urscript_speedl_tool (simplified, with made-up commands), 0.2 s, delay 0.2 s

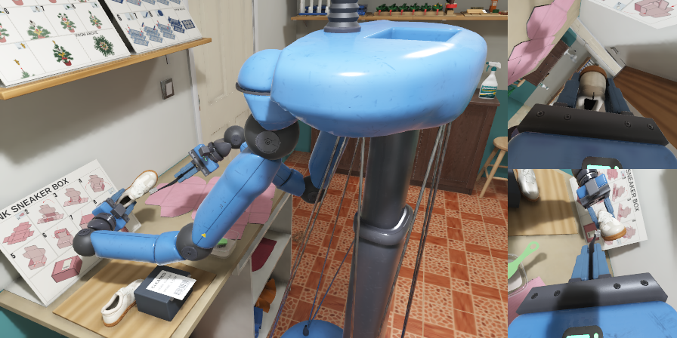R -257 542 1013, -83 53 -16, -55 -76 33, 9. L -443 608 995, 16 -1 99, -56 -83 8, 45. Base. Camera 807, -1 46 89, 100 3 0

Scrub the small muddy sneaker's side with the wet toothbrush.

right: speedl(in_tool([-0.002, -0.056, 0.053, 0.00, 0.00, 0.00]), a=5)
right: rq_move(255)
left: speedl(in_tool([0.000, 0.000, 0.000, 0.00, 0.00, 0.00]), a=5)
left: rq_move(159)
set_base([0.000, 0.000, 0.00])
